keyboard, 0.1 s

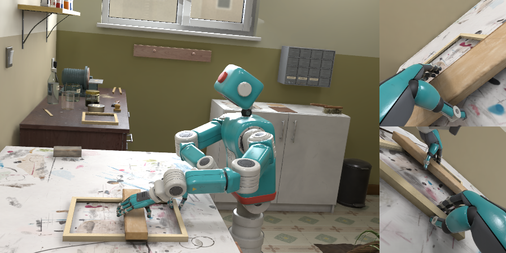R 0 538 1288, -17 92 -34, -95 -24 -18, 11, tips 10 17 82, 13 37 83, 3 37 83, -8 36 81, -18 36 72. L -111 521 1176, -21 93 32, 97 16 16, 63, tips 9 12 79, 13 -73 80, 3 -74 81, -8 -74 78, -18 -73 65. Camera 551, 2 21 98, 100 -9 0

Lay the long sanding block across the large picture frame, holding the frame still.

R> x11 L> little 0 -1 -1
